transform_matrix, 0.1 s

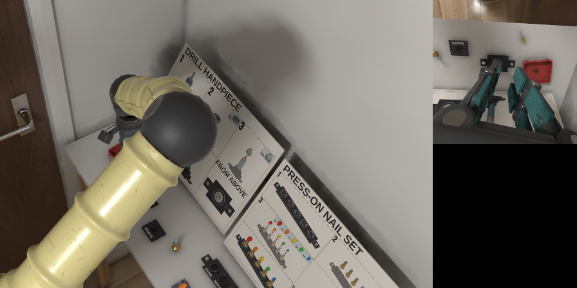R 686 -41 158, 0 0 -100, 56 83 0, 23. Camera -33 -706 1505, 52 31 -80, 58 -81 7
matrix: -0.831 0.556 0.003 0.686 0.556 0.831 0.000 -0.041 -0.002 0.002 -1.000 0.158; gripper: 0.023

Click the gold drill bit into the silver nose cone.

matrix: -0.990 0.143 0.002 0.682 0.143 0.990 0.002 -0.026 -0.002 0.003 -1.000 0.157
